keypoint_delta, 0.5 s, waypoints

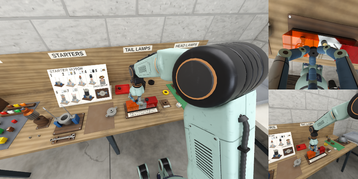R 18 510 415, 0 100 -1, 99 -1 -13, 18, tips 0 -17 145, 14 10 145, -16 7 146. Base. Camera 615, 0 69 72, 100 0 0

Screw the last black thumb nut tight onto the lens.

R502499500517500510478500490t500518491i478488486m525490485 B500500500
